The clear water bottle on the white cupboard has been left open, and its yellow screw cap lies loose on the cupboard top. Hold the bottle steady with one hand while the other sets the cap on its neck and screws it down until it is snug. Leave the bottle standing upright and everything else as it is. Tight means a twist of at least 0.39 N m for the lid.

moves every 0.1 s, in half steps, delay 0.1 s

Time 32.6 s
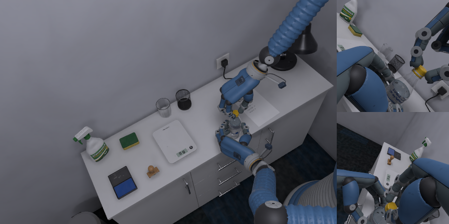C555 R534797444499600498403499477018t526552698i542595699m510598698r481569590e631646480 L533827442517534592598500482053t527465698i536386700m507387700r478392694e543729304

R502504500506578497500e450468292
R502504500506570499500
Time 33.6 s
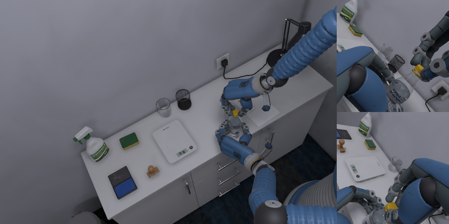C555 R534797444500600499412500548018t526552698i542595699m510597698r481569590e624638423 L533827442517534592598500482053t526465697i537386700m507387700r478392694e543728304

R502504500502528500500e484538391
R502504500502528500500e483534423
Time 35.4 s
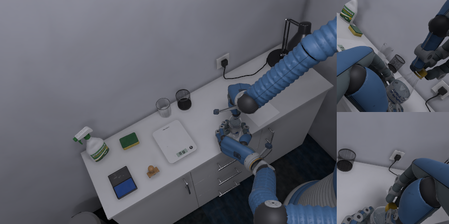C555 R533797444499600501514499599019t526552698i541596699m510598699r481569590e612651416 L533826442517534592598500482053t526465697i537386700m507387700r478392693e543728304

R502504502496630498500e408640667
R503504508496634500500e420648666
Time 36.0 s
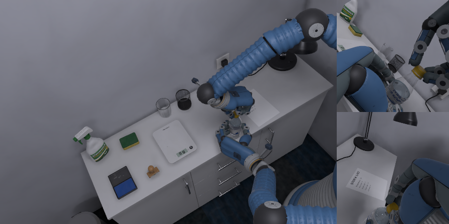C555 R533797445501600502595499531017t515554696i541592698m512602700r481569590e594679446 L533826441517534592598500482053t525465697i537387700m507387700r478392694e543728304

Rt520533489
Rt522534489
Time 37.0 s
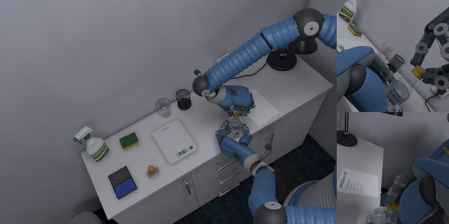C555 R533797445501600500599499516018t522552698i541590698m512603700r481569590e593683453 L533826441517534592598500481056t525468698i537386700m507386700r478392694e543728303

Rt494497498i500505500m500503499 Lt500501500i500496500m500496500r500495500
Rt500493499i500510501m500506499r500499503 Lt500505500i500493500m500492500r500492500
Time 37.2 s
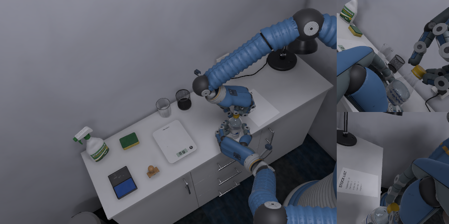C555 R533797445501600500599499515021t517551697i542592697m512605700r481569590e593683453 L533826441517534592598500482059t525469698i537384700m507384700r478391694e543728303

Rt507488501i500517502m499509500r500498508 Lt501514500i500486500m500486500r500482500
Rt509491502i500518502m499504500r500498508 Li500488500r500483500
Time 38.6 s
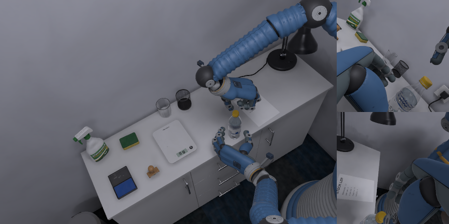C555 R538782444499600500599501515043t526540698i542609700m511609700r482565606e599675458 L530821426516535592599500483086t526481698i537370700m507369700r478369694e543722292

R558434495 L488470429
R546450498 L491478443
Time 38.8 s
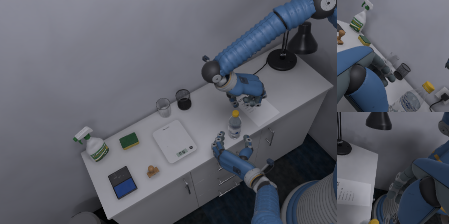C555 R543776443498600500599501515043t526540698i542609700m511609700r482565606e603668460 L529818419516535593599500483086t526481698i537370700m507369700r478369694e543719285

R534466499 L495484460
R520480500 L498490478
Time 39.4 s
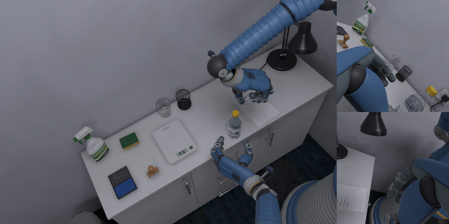C555 R548770443500600500599500515043t526540698i542609700m511609700r482565606e608662463 L528816413517534593598500482086t526481698i537370700m507369700r478369694e544716276

hold
R504498502 L504496502
R506498503
hold
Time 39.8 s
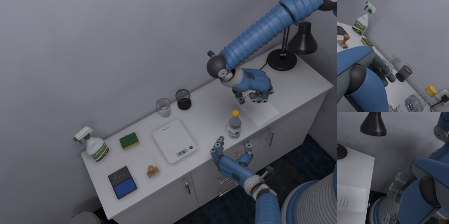C555 R548770443500600500599500515043t526540698i542609700m511609700r482565606e608662463 L528816413517534593598500482086t526481698i537370700m507369700r478369694e544716276

R504498504
hold
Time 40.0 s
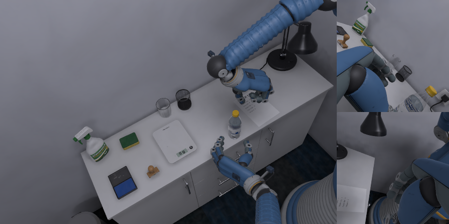C555 R548770443500600500599500515043t526540698i542609700m511609700r482565606e608662463 L528816413517534593598500482086t526481698i537370700m507369700r478369694e544716276

hold
hold
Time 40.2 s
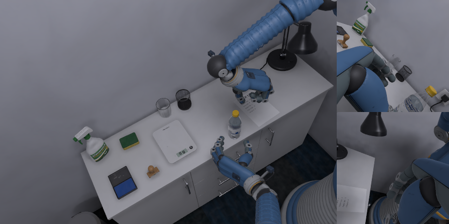C555 R549770444500600500599500515043t526540698i542609700m511609700r482565606e608662463 L528816413517534593598500482086t526481698i537370700m507369700r478369694e544716276

hold
hold
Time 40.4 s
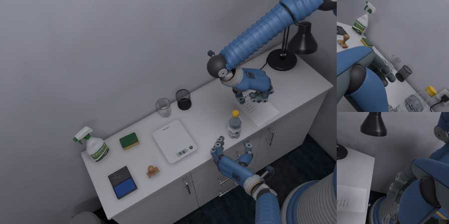C555 R548770444500600500599500515043t526540698i542609700m511609700r482565606e608662463 L528816413517534593598500482086t526481698i537370700m507369700r478369694e544716276

hold
hold
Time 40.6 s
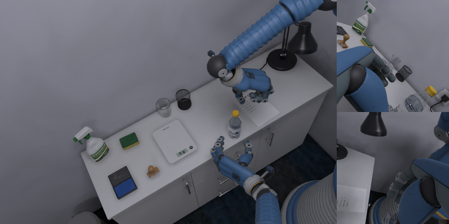C555 R548770444500600500599500515043t526540698i542609700m511609700r482565606e608662463 L528816413517534593598500482086t526481698i537370700m507369700r478369694e544716276

hold
hold
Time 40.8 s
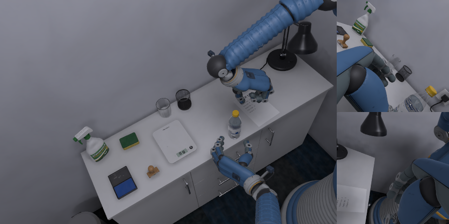C555 R548770444500600500599500515043t526540698i542609700m511609700r482565606e608662463 L528816413517534593598500482086t526481698i537370700m507369700r478369694e544716276

done
